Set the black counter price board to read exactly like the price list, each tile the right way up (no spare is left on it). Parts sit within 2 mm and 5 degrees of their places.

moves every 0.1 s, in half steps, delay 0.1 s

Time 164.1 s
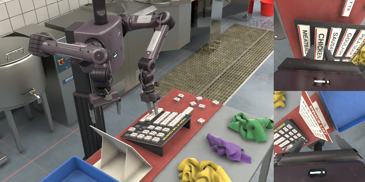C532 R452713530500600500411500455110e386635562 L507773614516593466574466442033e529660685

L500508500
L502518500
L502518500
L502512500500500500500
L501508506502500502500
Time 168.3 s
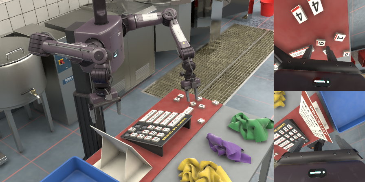C532 R452713530500600500411500455110e386635562 L568779653510596475592501538046e538671730

hold
hold
L500500502498500498500
L504504499
L504512499
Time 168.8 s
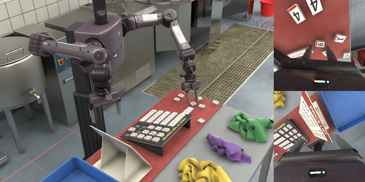C532 R452713530500600500411500455110e386635562 L568780653511596474592500538046e538672729

L500520502
L498520502
L498512502500500500478
L498506502
hold
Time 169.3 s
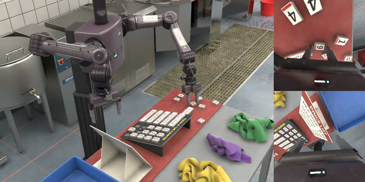C532 R452713530500600500411500455110e386635562 L569785653510596474592500538046e538674728

L498498502
hold
hold
L498496502
L498488502
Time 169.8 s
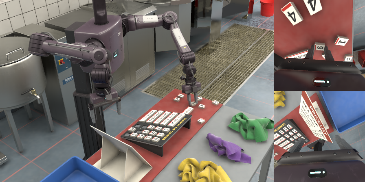C532 R452713530500600500411500455110e386635562 L569785653510596474592500538033e538675728

L498474502
L492454502500504498500
L483438498500510498500
L458438485497524497500
L432446472496536493500e496462501
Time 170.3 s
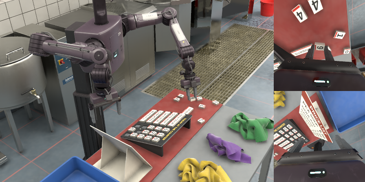C532 R452713530500600500411500455110e386635562 L566774652510596473595499533033e537669731

L417460461496540491500
L411472453494542491500
L408482447494540491500
L409486445494538491500
L409488441494536491500
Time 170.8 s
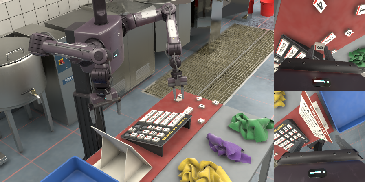C532 R452713530500600500411500455110e386635562 L543765638507594466599491495033e537662729

L406492437493534489500e500492438
L407494435493532489500e498496427
L409496435495530489500
L407500433496530491500
L408502431494530491500
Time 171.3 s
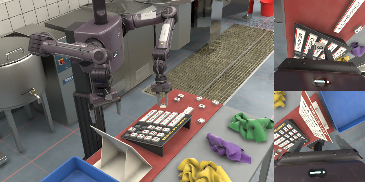C532 R452713530500600500411500455110e386635562 L518764620505591460592480465033e537661711

L410502430494528491500
L413506432493524489500
L419508434494522491500
L431512442496518493500
L455520457497512495500
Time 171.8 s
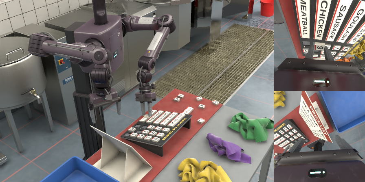C532 R452713530500600500411500455110e386635562 L495766600502589455578470446033e531666687

L475528473497508497500
L491524488498504498500
L500516498
L502508502
L500504502
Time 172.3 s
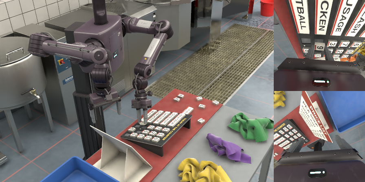C532 R452713530500600500411500455110e386635562 L490772594502588453575468442033e526670679

hold
hold
L500498502
hold
hold
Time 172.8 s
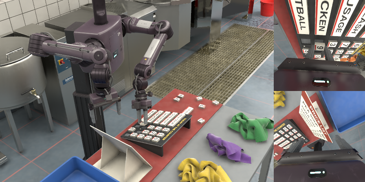C532 R452713530500600500411500455110e386635562 L491773593502588453575468442033e526671678

hold
L498508500
L499516496
L499516496
L502510500
L499506506502500500500
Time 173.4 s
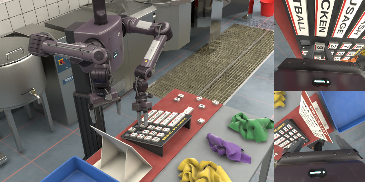C532 R452713530500600500411500455110e386635562 L491776593502588453575468442033e526673677

L500504508506500499500e497508495
L499504504512498499500e491520490
L500506500516496500500
L500504500512498499500
hold
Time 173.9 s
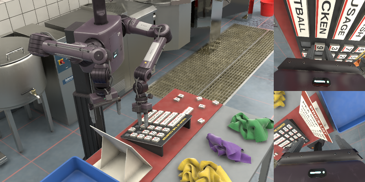C532 R452713530500600500411500455110e386635562 L491778593502592461576473441033e524676675

hold
L500500502
L500500502500500500510
L500500502500498500505
hold
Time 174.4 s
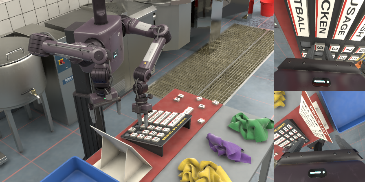C532 R452713530500600500411500455110e386635562 L491778593502593463576474440033e523676674

L500500502500500500500
hold
hold
L498496502
L495488505
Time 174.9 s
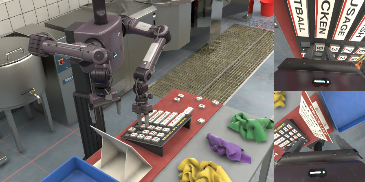C532 R452713530500600500411500455110e386635562 L491778593503593463576474440038e523676674

L495476507500500500508
L504462516502500500500
L518454525504498499500
L544460539510496500500
L571468549516494498500
